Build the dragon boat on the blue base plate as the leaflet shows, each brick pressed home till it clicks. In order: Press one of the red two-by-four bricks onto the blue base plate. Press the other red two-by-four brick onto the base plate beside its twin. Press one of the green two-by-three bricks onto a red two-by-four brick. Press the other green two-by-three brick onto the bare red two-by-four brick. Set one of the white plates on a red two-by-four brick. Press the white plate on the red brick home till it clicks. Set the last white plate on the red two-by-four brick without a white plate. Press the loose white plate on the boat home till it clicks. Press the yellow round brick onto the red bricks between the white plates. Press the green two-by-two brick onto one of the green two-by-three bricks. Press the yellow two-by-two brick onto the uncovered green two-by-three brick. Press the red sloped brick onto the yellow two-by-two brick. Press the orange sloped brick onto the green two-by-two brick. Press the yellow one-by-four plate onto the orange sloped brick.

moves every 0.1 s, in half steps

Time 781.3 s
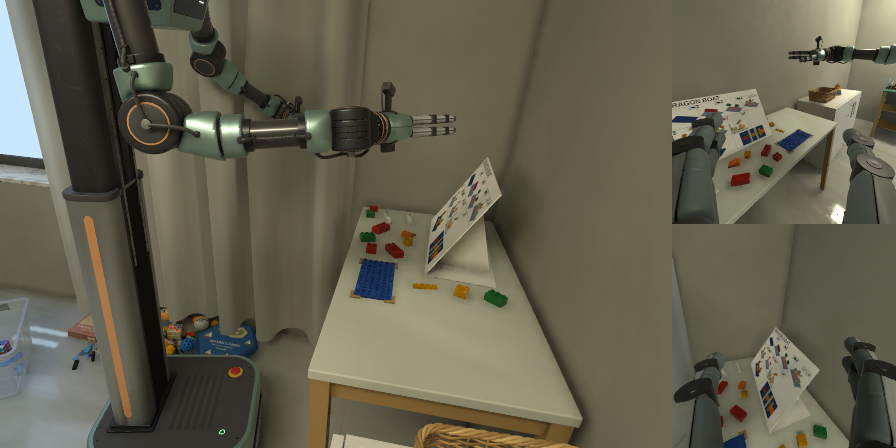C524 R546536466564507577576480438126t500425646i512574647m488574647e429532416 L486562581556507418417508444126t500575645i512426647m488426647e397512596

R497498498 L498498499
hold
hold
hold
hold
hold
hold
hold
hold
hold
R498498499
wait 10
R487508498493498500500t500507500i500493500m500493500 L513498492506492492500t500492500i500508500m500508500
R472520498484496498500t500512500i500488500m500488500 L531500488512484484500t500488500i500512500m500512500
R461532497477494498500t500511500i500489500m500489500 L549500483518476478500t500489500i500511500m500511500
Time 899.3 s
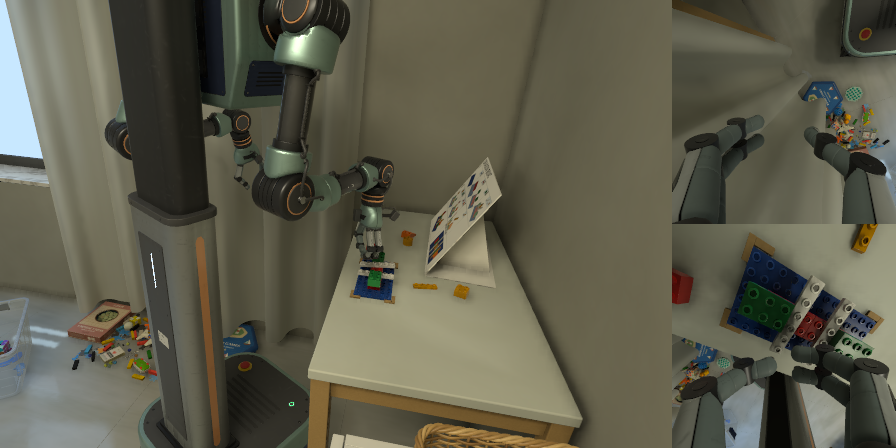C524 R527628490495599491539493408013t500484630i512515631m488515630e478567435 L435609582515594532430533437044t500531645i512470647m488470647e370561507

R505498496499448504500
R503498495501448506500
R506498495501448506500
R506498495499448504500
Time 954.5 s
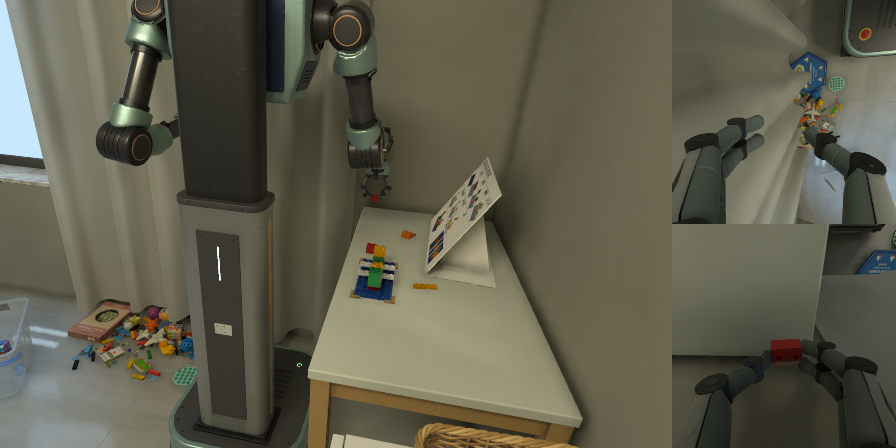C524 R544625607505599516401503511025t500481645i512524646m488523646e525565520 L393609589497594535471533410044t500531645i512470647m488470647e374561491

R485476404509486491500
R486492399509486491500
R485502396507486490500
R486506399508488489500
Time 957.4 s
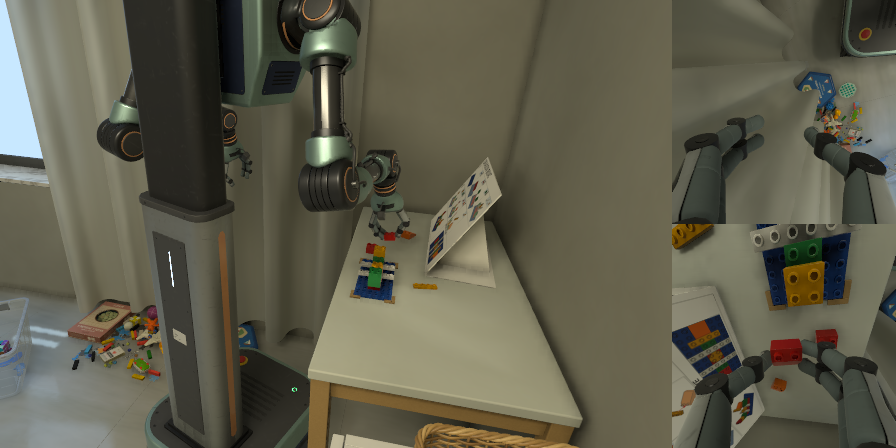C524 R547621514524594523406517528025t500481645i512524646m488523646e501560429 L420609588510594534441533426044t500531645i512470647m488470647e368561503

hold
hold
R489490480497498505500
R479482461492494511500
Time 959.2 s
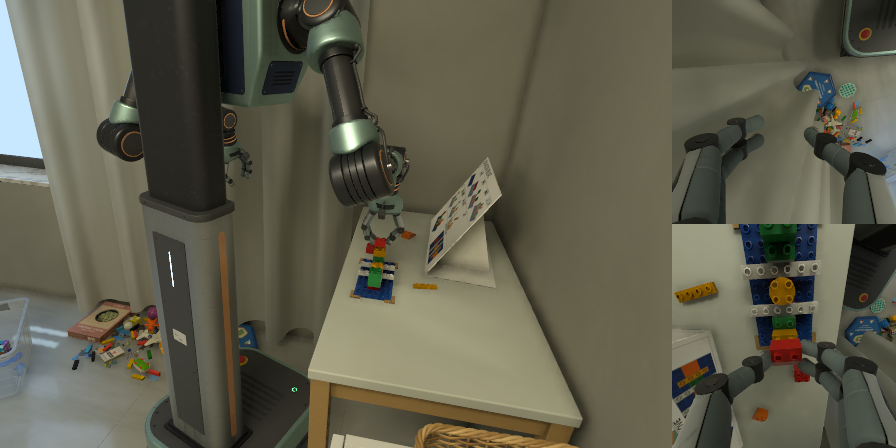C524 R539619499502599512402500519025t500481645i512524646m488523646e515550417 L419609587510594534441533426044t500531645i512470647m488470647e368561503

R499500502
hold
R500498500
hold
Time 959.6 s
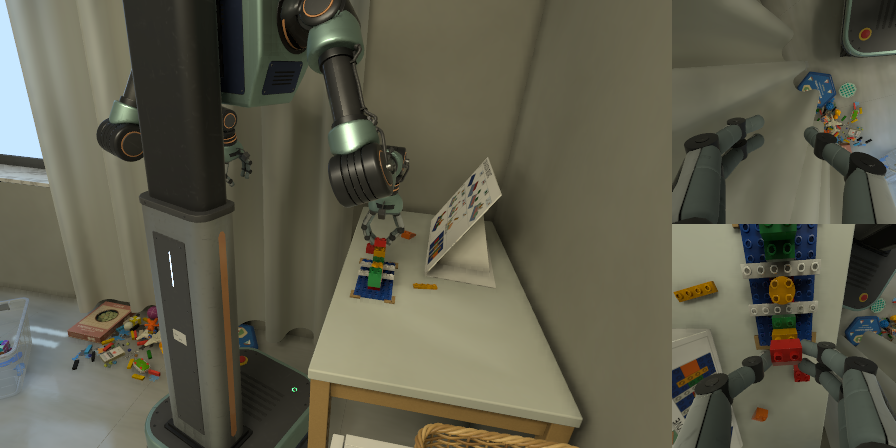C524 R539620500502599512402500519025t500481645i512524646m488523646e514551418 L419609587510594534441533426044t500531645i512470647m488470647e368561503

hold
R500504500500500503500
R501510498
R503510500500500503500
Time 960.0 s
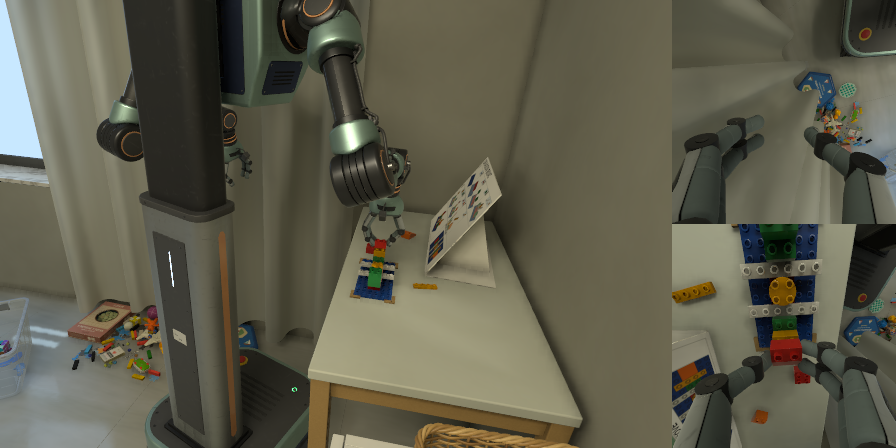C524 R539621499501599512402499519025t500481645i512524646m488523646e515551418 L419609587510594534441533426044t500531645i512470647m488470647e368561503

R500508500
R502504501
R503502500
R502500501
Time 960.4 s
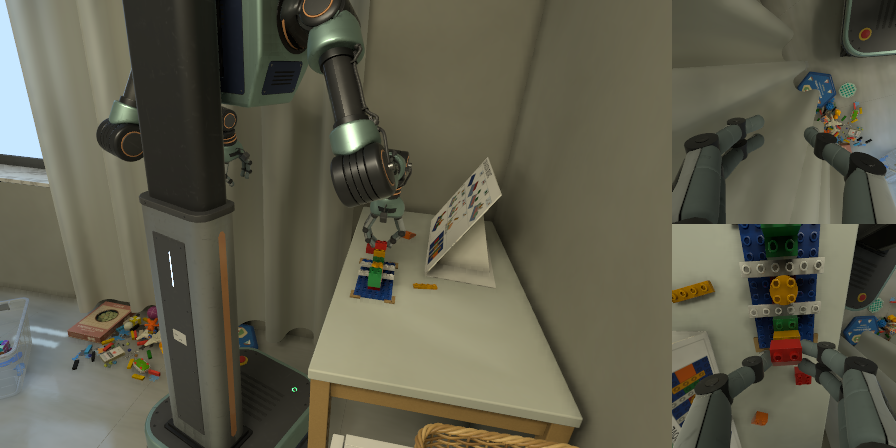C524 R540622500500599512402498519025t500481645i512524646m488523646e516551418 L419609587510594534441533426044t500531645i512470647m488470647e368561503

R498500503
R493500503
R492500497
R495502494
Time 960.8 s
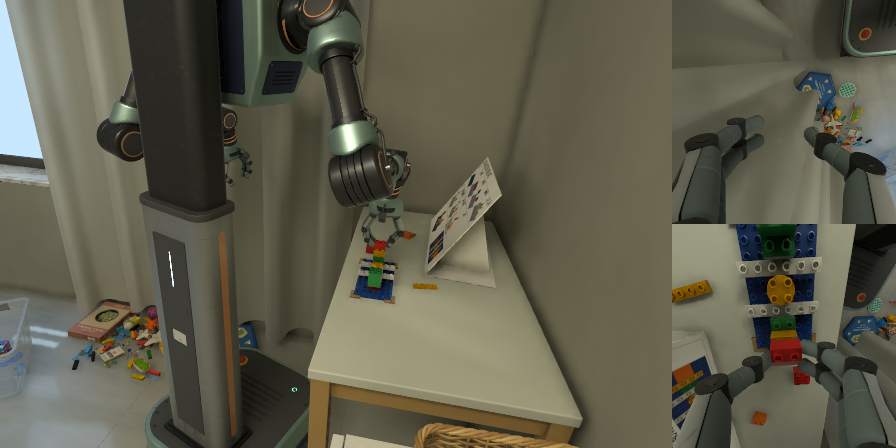C524 R539622500500599512402498519025t500481645i512524646m488523646e514551418 L419609587510594534441533426044t500531645i512470647m488470647e368561503

R500502493
R505502496
R506502499
R503504500
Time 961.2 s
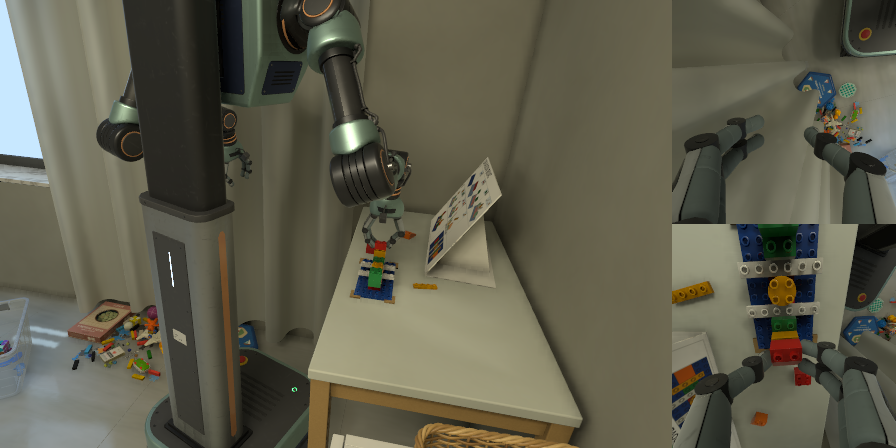C524 R539622499500599512402498519025t500481645i512524646m488523646e515551418 L419609587510594534441533426044t500531645i512470647m488470647e368561503

R499506502
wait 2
R498504499
hold
R498506499
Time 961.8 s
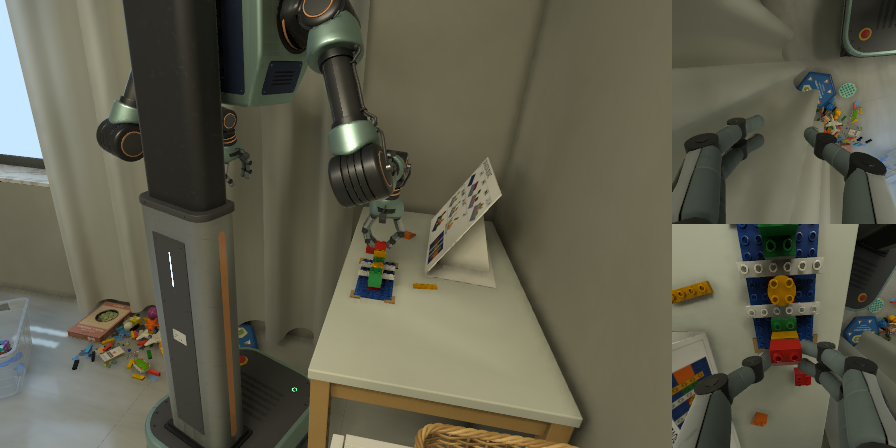C524 R539622500500599512402498519025t500481645i512523645m488523646e515551418 L419609587510594534441533426044t500531645i512470647m488470647e368561503

R498510499
R500516497
R500520497
R500520497
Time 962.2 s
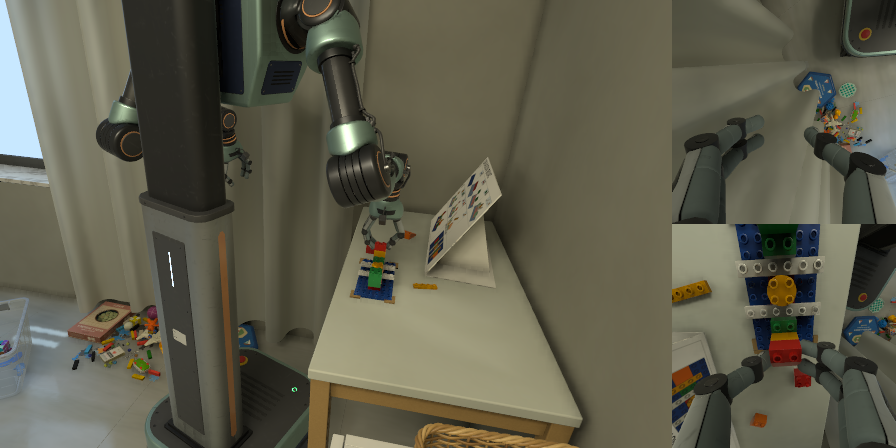C524 R539623500501599513402498518025t500480645i512523645m488522645e514551418 L419609587510593534441533426044t500531645i512470647m488470647e368561503

Rt500524489i500483495m500481494
hold
R500516497
R500512497
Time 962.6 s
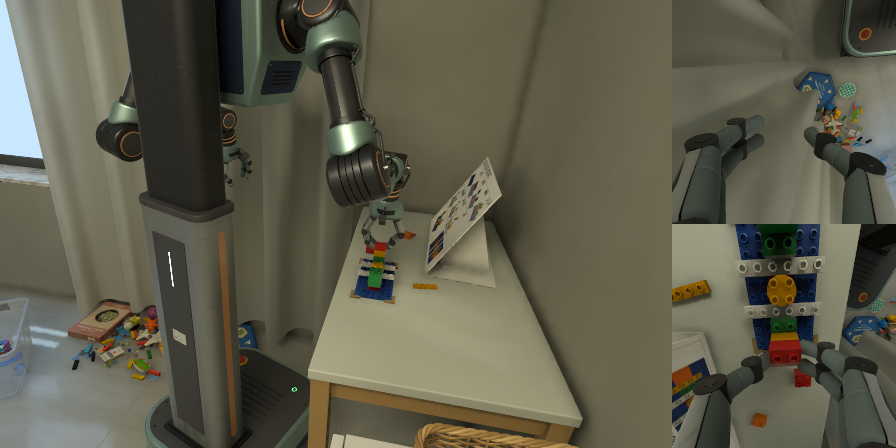C524 R539623500501599513402498518025t500480644i512523645m488522645e514551418 L419609587510594534441533426044t500531645i512470647m488470647e368561503

R500508497
R498504499
R498504499
hold
R498504499
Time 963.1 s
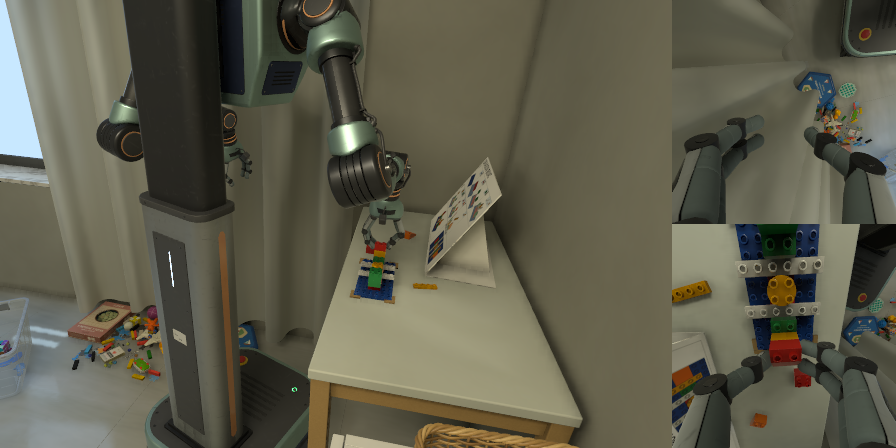C524 R539623500500599512402498518025t500481644i512523645m488523646e514551418 L419609587510594534441533426044t500531645i512470647m488470647e368561503

hold
Rt500519493i500487496m500485496
R498500499t500506498i500495499m500495499
R498498499t500499500i500501500m500501500
Rt500498500i500502500m500502500
R500496500t500497500i500503500m500503500
R500478500t500497500i500504500m500504500
R503456507501504498500t500488500i500509500m500510500
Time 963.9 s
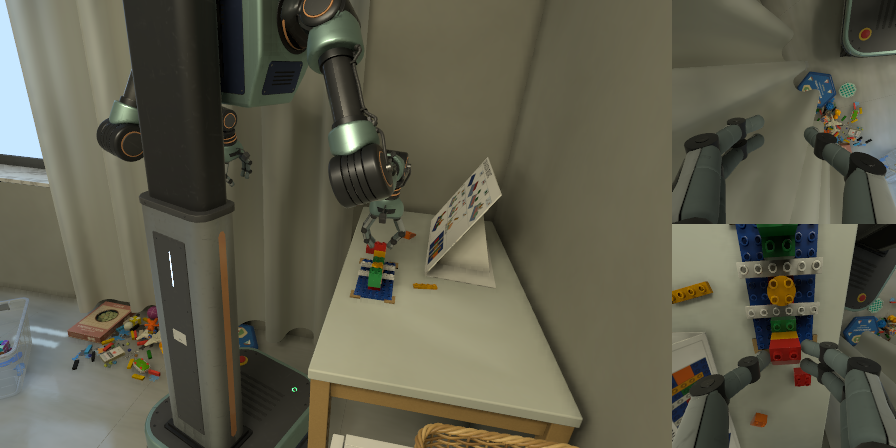C524 R539621500500599512402498519033t500476645i512527646m488526646e515551418 L419609587510594534441533426044t500531645i512470647m488470647e368561503

R514444529503510492500i500507500m500507500
R528444557506516485500i500505501
R540458582513520478500m500502501
R546478591517522476500t500499501
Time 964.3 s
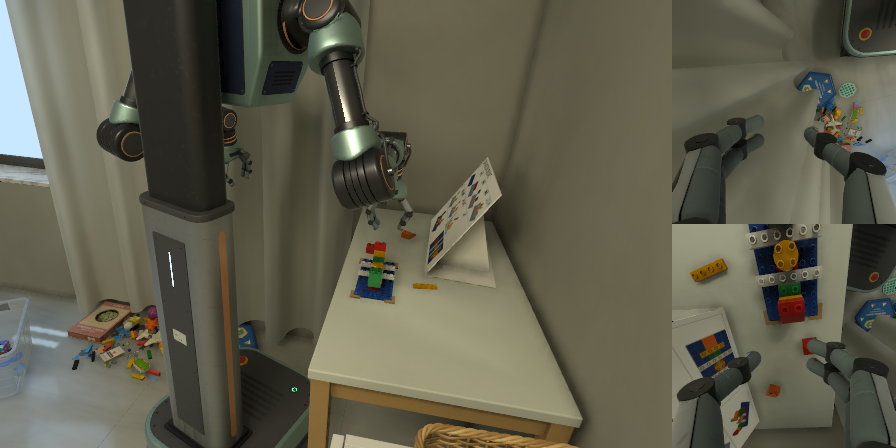C524 R544612507509598515404504527050t500466645i512534646m488533646e515555425 L419609587510594534441533426044t500531645i512470647m488470647e368561503

R548492598518522481500
R549500596517522490500
R553508599513522499500
R552516596507520507500
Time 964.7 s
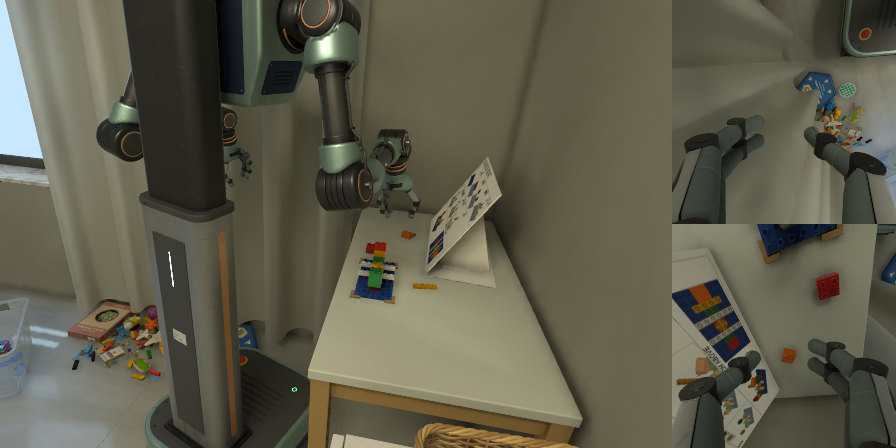C524 R554610528522594524410510543052t500465646i512534647m488534647e509565445 L419609587510594534441533426044t500531645i512470647m488470647e368561503

R552524596493520517500
R548532591481520526500
R540536575477516525500
R530542558477514523500
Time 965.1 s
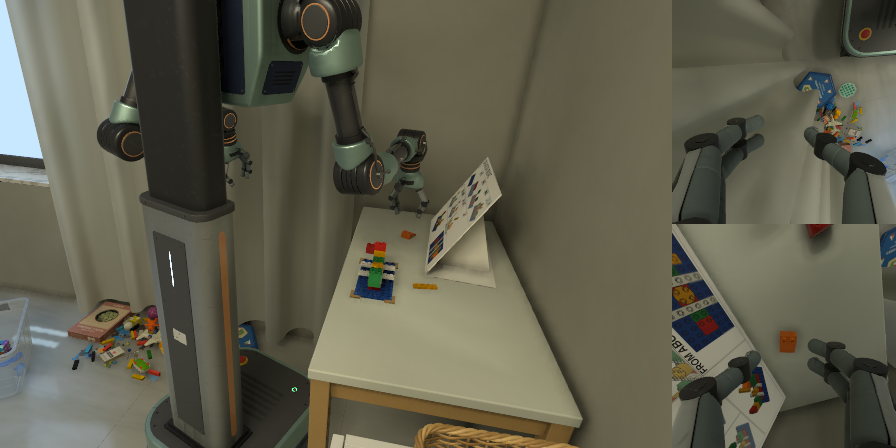C524 R565616548512598515417502555052t500465646i512534647m488534647e518565474 L419609587510594534441533426044t500531645i512470647m488470647e368561503

R523548543479512519500
R513550526485510514500
R505548511491508506500
R500532500
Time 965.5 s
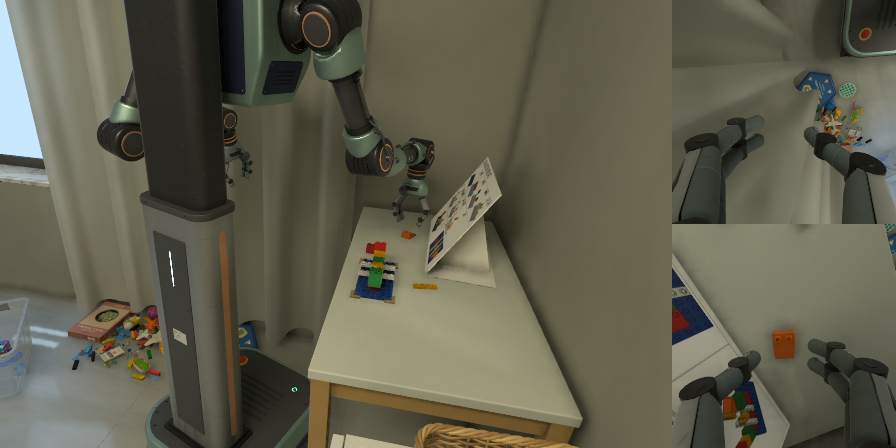C524 R569628556500600500422500562052t500465646i512534647m488534647e524559491 L419609588510594534441533426044t500531645i512470647m488470647e368561503

hold
R500500497
hold
hold
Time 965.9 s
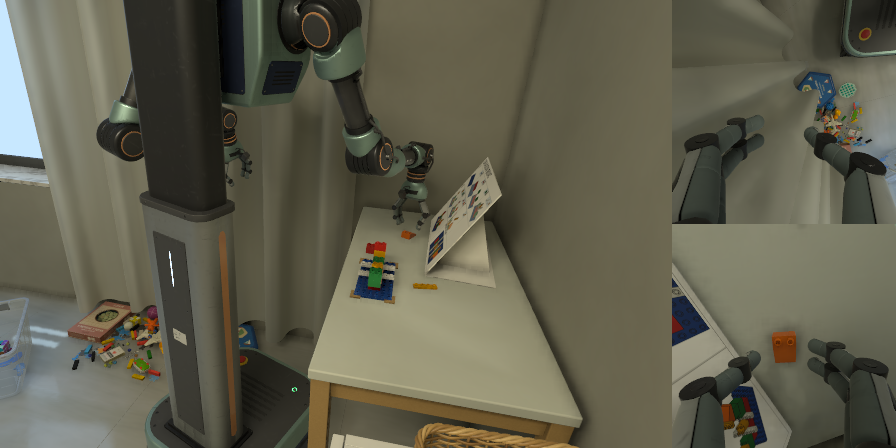C524 R569630556500600500422500563052t500465646i512534647m488534647e524559491 L419609587510594534441533426044t500531645i512470647m488470647e368561503

R500514500t500506500i500495500m500494500
R498530499
R498538499t500506500i500495500m500494500
R498536499t500506500i500495500m500494500
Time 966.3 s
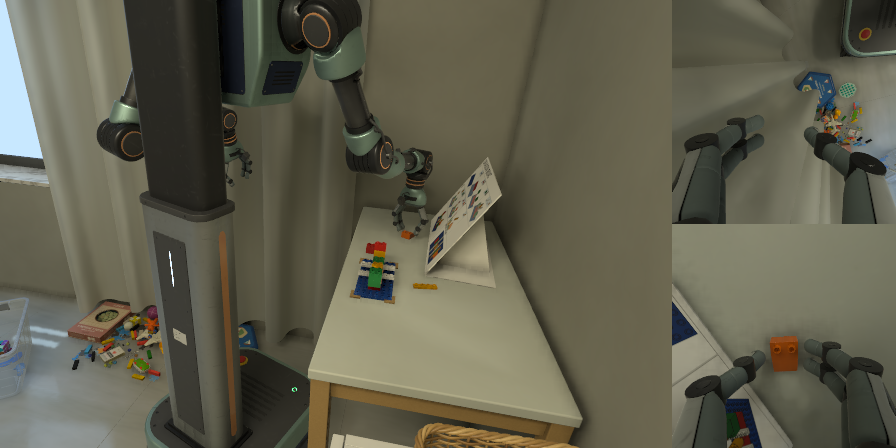C524 R569636556500600500422500563040t500471646i512529647m488528647e524559492 L419609587510594534441533426044t500531645i512470647m488470647e368561503

R498522499t500506500i500495500m500494500
Rt500506500i500495500m500494500
Rt500506500i500495500m500494500
R500498497t500506500i500495500m500494500
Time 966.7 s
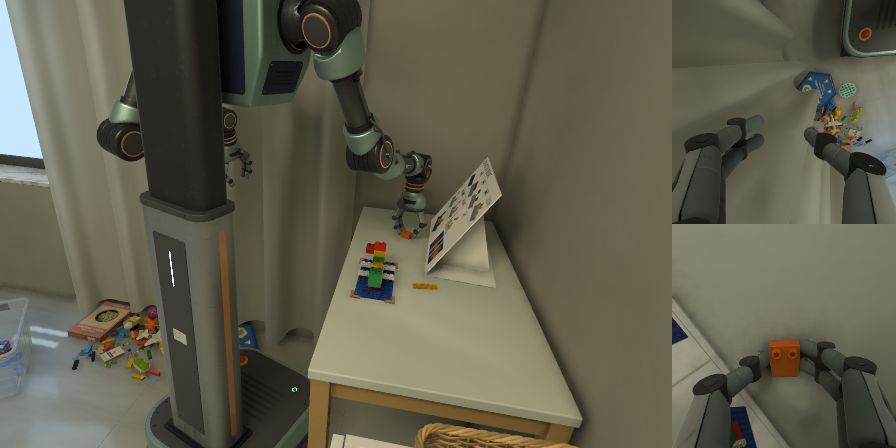C524 R569638556500600500422500563029t500477646i512524647m488523647e524558493 L419609587510594534441533426044t500531645i512470647m488470647e368561503

Rt500501499i500495500m500499499
Rt500511496i500493498m500491497
Rt500520491i500486495m500484494
Rt500528487i500481492m500478492
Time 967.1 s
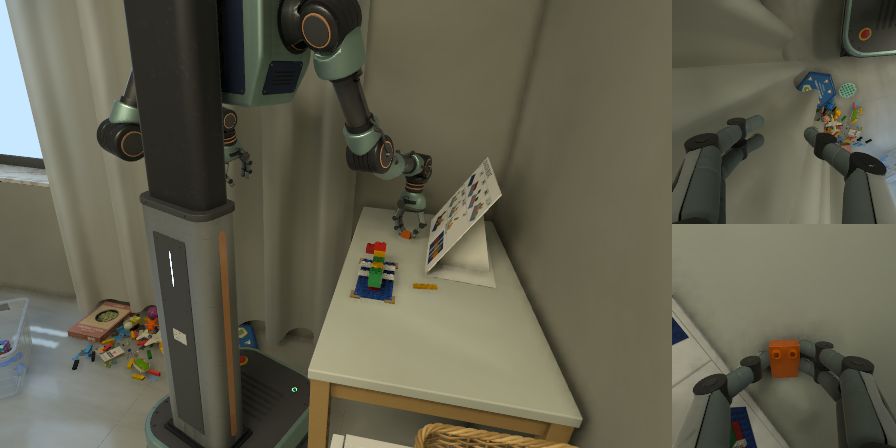C524 R569638556500600500422500563026t500479645i512522647m488522647e525558493 L419609587510594534441533426044t500531645i512470647m488470647e368561503

Rt500526488
Ri500481493
R498494499
R498480499501504498500
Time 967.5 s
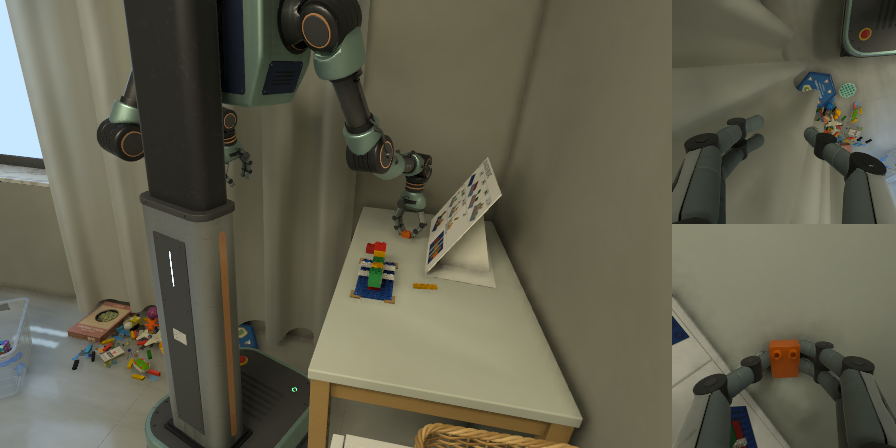C524 R569637556500600500422500563025t500479645i512522646m488522647e524558493 L419609587510594534441533426044t500531645i512470647m488470647e368561503

R498462499504510498500
R497452493509524494500
R494452488514536490500
R489458480519546491500
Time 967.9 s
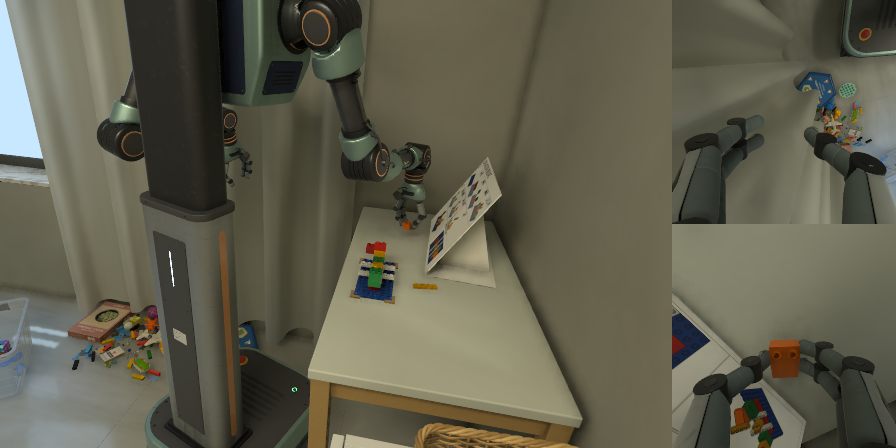C524 R568628555506600507436498577025t500479645i512522646m488522647e522562486 L419609587510594534441533426044t500531645i512470647m488470647e368561503

R487466474521548491500
R484476467523548492500
R481484464522548493500
R478488462523548495500
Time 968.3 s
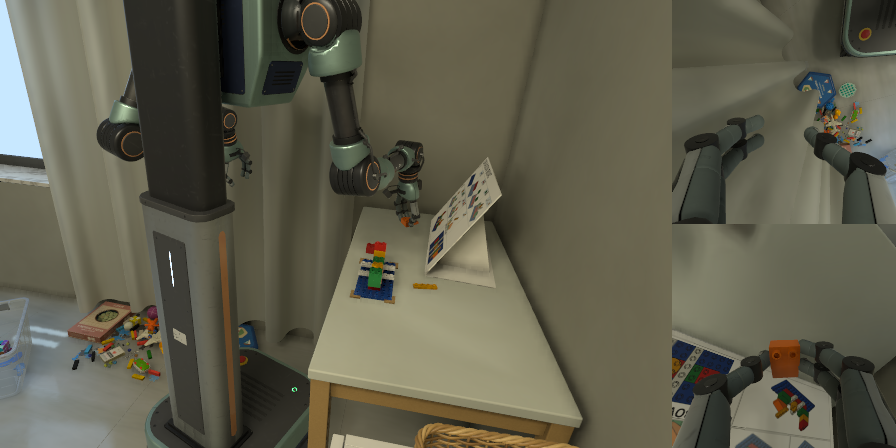C524 R565624548516597519466487593025t500479645i512522646m488522647e515566471 L419609587510594534441533426044t500531645i512470647m488470647e368561503

R481488462525544496500
R484488467521536498500
R489488475516526499500
R492492487
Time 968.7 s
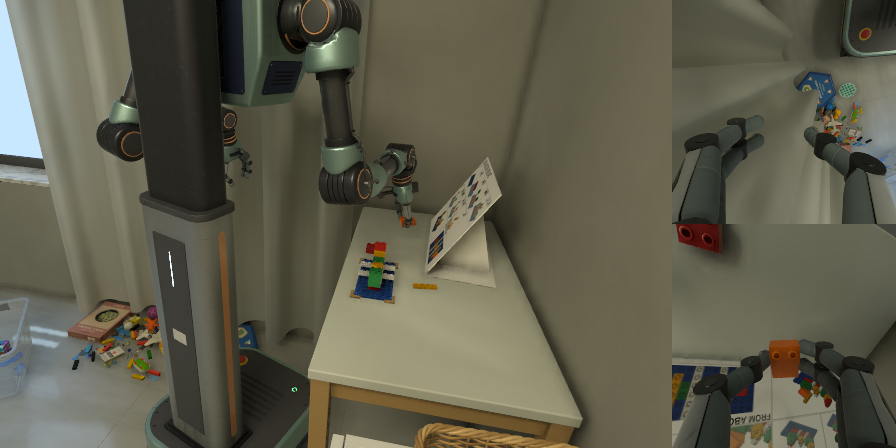C524 R562621542523593528488474596025t500479645i512522646m488522647e510567458 L419609587510594534441533426044t500531645i512470647m488470647e368561503

R496496495503504500500
hold
hold
B499500499
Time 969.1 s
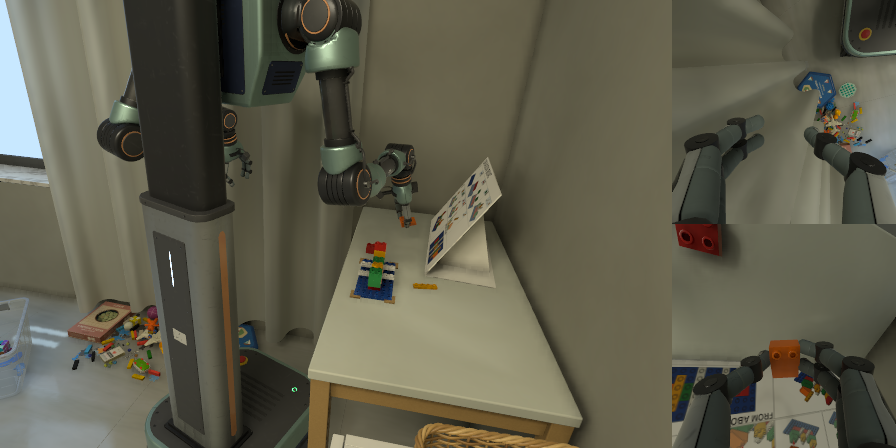C524 R562621542524593528489474596025t500479645i512522646m488522647e509567457 L419609588510594534441533426044t500531645i512470647m488470647e368561503

B492501489
B479502472
B467503456
B461504448
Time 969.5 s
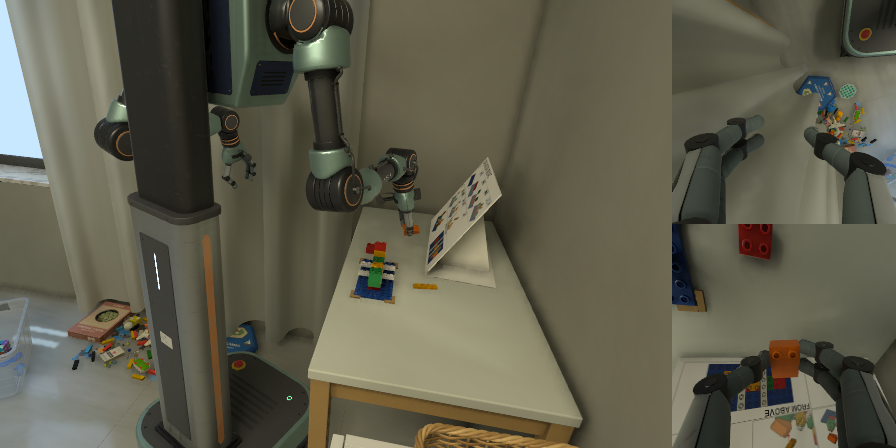C524 R562622523526593525497475597025t500479645i512522646m488522647e503567445 L424610581513594533435533432044t500531645i512470647m488470647e365560502

B465503454
B477502469
hold
hold
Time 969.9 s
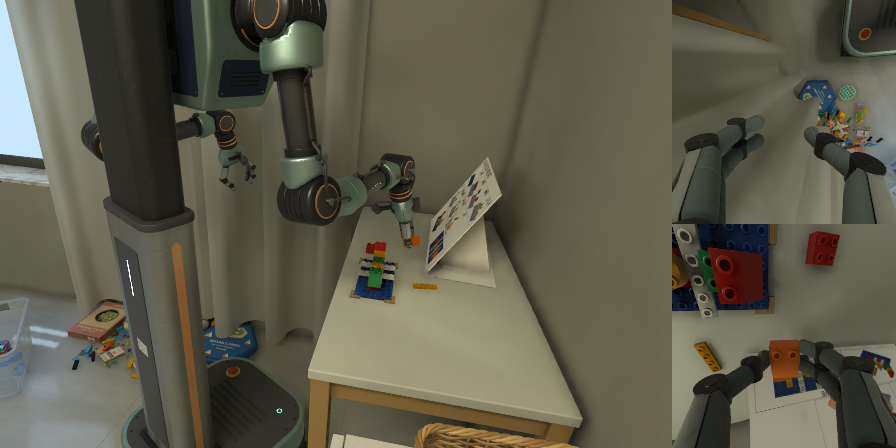C524 R559621506528593524504474596025t500479645i512522646m488522647e493567431 L425609574516593532430533437044t500531645i512470647m488470647e361561500

hold
hold
hold
hold
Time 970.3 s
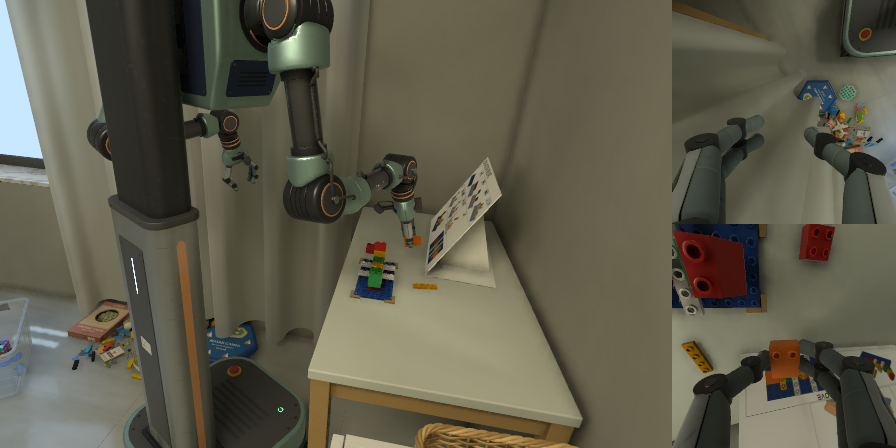C524 R560621507528593524504474597025t500479645i512522646m488522647e493567432 L426609575515594532430533437044t500531645i512470647m488470647e362561501

hold
hold
hold
hold
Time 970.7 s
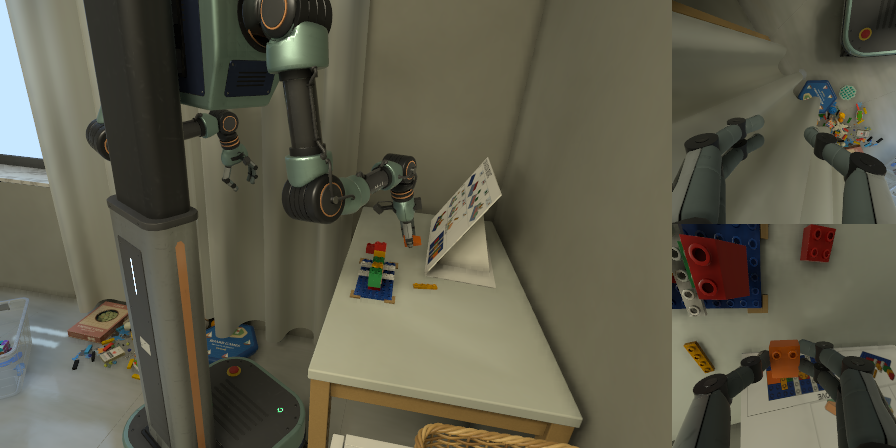C524 R560621507528593524504474597025t500479645i512522646m488522647e493567432 L426610575515594532430533437044t500531645i512470647m488470647e362561500

R490496486502510504500
R481492472504522508500
R472488460506534512500
R469486454508544513500
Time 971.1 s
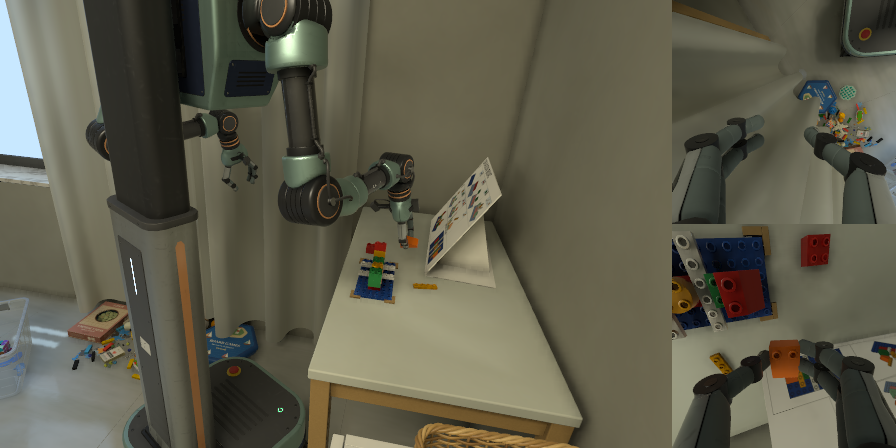C524 R556620501526594522523472593025t500479645i512522646m488522647e492567427 L426609575515594532430533437044t500531645i512470647m488470647e362561500

R468486452511550513500
R466484451512552511500
R465482453513552509500
R466482454513554509500
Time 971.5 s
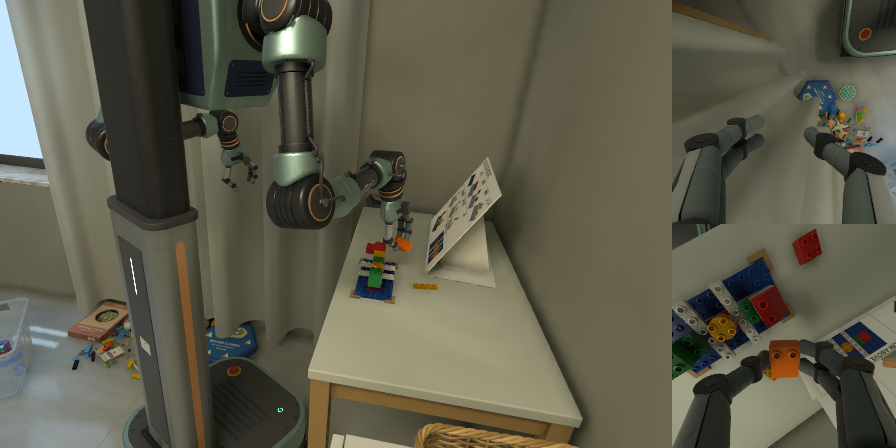C524 R549617491527594520558467575025t500479645i512522646m488522647e489564415 L426609575515594532430533437044t500531645i512470647m488470647e362561500

R470484456513554509500
R470484456512552511500
R470484456511552513500
R471486458508552513500
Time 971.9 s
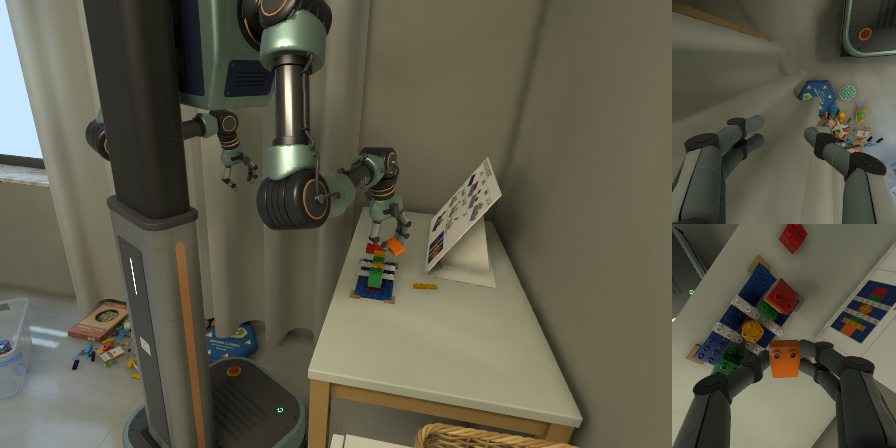C524 R542613482526595518584468545025t500479645i512522646m488522647e487559405 L426609575515594532430533437044t500531645i512470647m488470647e362561500

R471488458504552518500
R473488459501550523500
R475492460498548528500
R476498461494546530500
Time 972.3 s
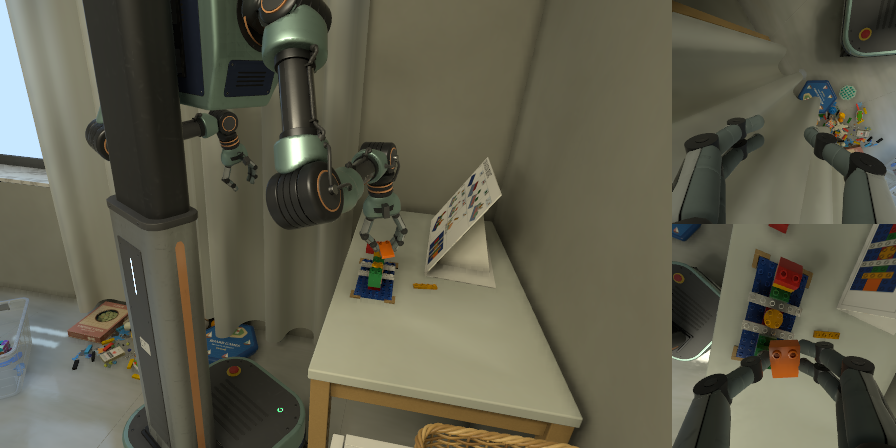C524 R537612474515598510598484512025t500479645i512522646m488522647e492554397 L426609575515594532430533437044t500531645i512470647m488470647e362561500

R478510465492546529500
R481522472490544525500
R487532484493532517500
R493534493496518509500t500524490i500480493
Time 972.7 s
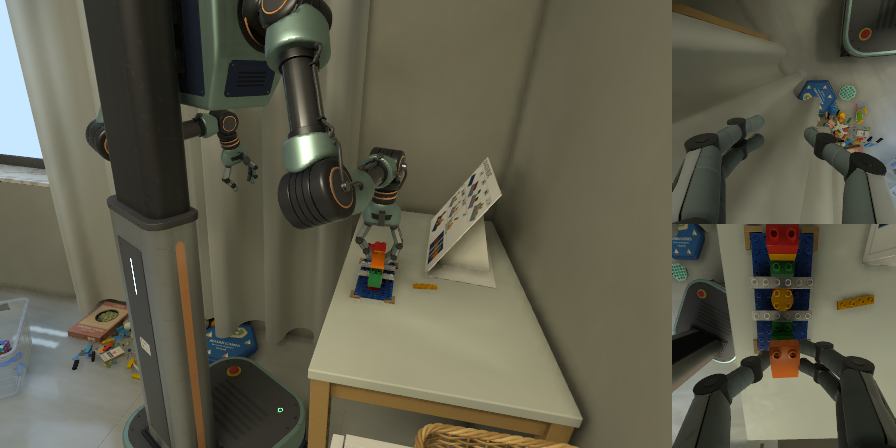C524 R533616469502600503599498487025t500479645i512522646m488522647e496553396 L426609575515594532430533437044t500531645i512470647m488470647e362561500

R497522498498508503500
hold
hold
hold
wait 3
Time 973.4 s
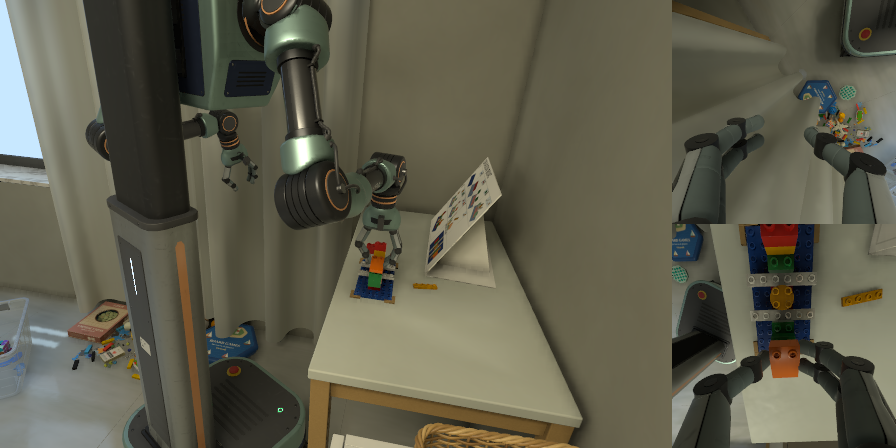C524 R533619468501600502599499484025t500479645i512522646m488522647e495554398 L426609575515594532430533437044t500531645i512470647m488470647e362561500

R498504499498500499500
R497510498
R498512499
R498510499
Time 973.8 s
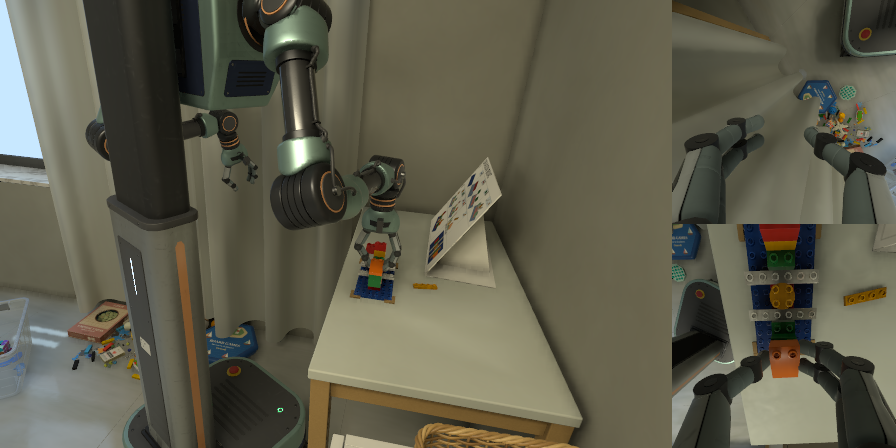C524 R533621468501600501599499484025t500479645i512522646m488522647e493555399 L426609575515594532430533437044t500531645i512470647m488470647e362561500

R500504500
R503500500
R500500497
R496500495
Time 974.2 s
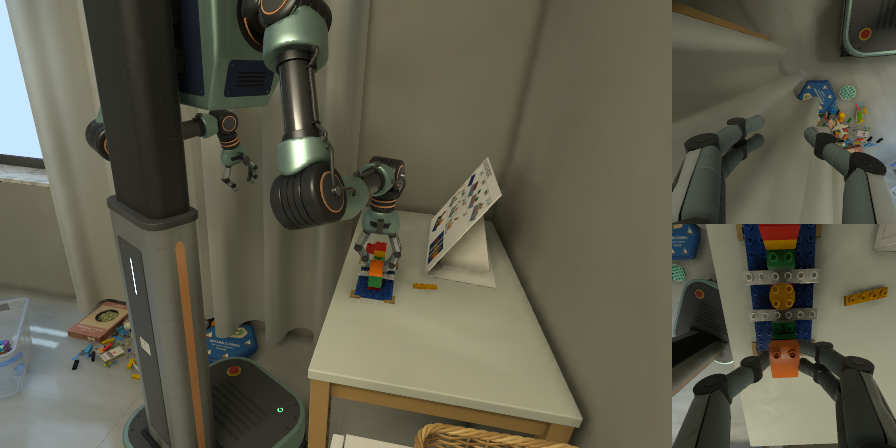C524 R533621468501600501599499484025t500479645i512522646m488521647e493555399 L426609575515594532430533437044t500531645i512470647m488470647e362561500

R494500498
R493500503
R498500503
R502500504
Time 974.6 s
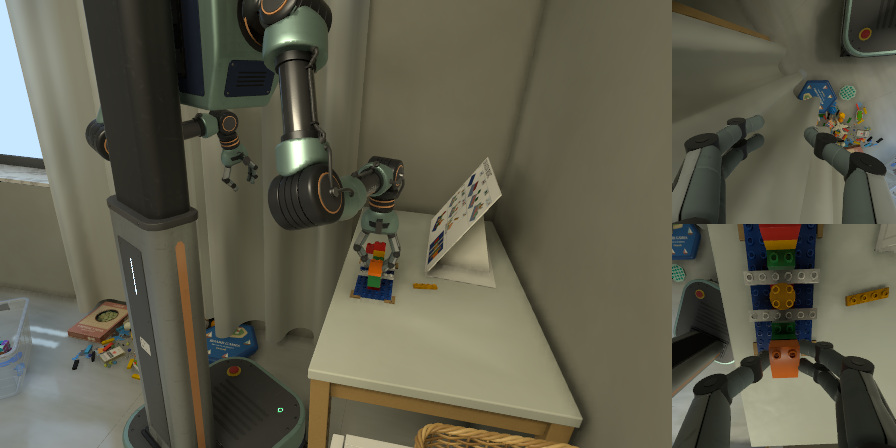C524 R532622468501600501599499484025t500479645i512522646m488521647e492556399 L426609575515594532430533437044t500531645i512470647m488470647e362561500

R504502501
R504502498
R502504497
R498506496
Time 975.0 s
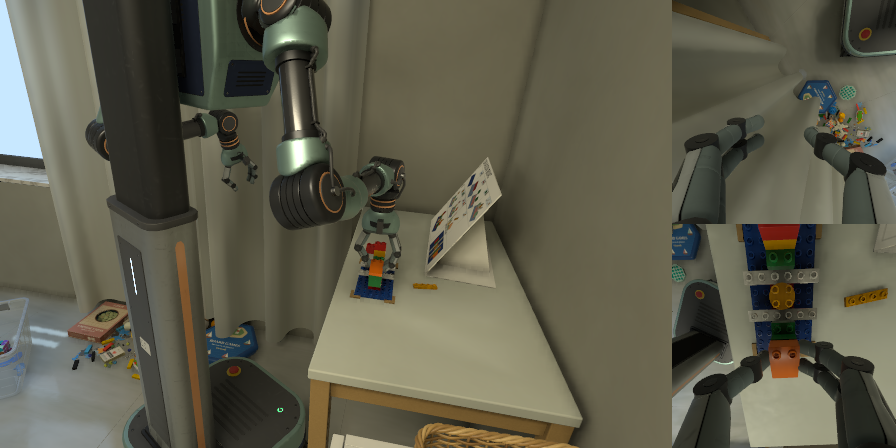C524 R533622468501600501599499484025t500479645i512522646m488521647e493556399 L426609575515594532430533437044t500531645i512470647m488470647e362561500

R497506498
hold
hold
R498512499
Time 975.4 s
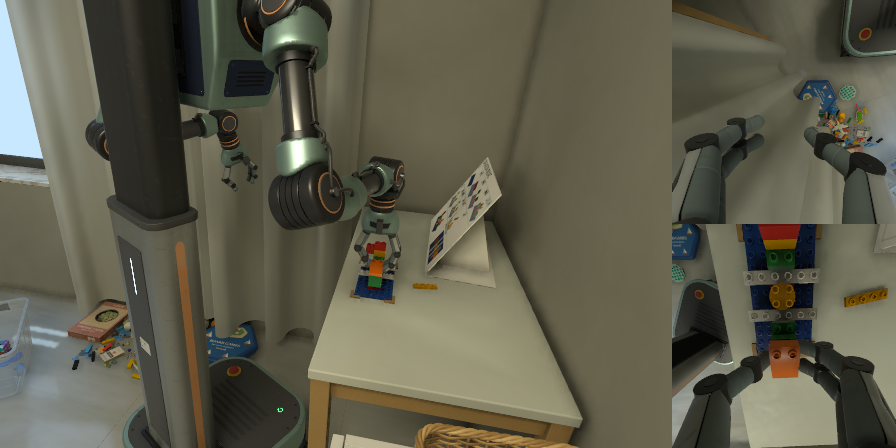C524 R533622468502600501599498484025t500479645i512522646m488521647e492556399 L426609575515594532430533437044t500531645i512470647m488470647e362561500

R500520500
R499522502
R500526500t500526488i500482493
R500526500
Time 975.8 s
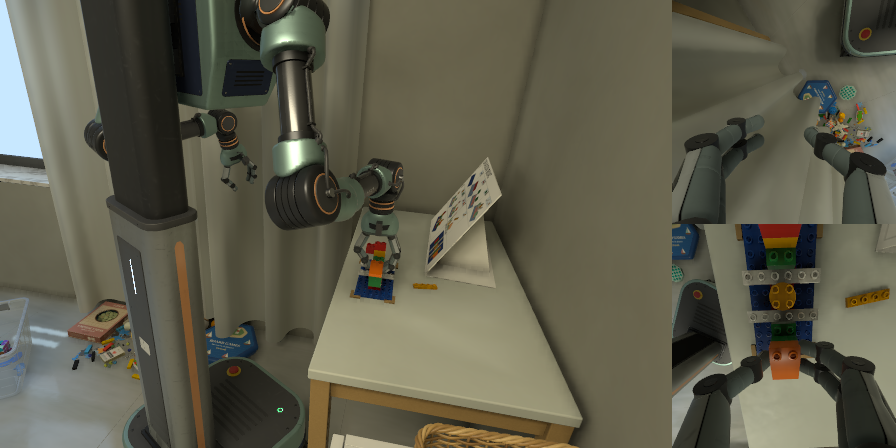C524 R533623469502600501599498484025t500480644i512522646m488522646e492556400 L426609575516593532430533437044t500531645i512470647m488470647e362561500

R500524500
R501518498
R501512498
R501508498
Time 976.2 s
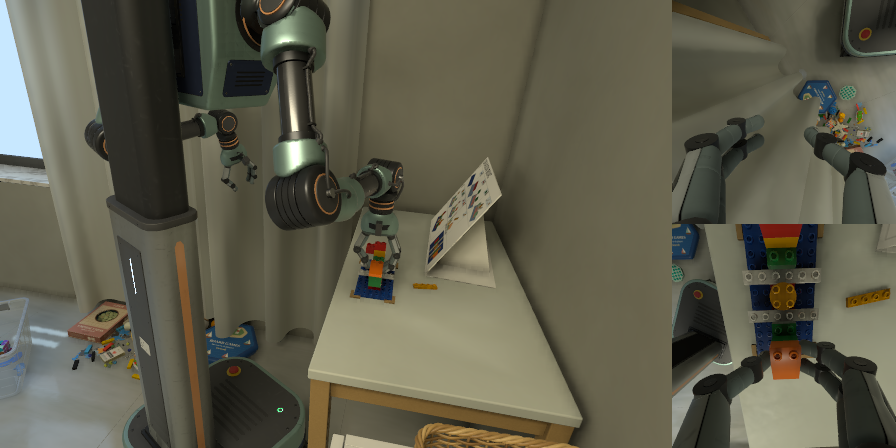C524 R533623469502600501599498484025t500480644i512523645m488522646e491556400 L426609575515594532430533437044t500531645i512470647m488470647e362561500

R501504498
R501504498
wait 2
Rt500517493i500484496m500482494
Rt500504502i500499502m500498502
Rt500476507i500522506m500520505
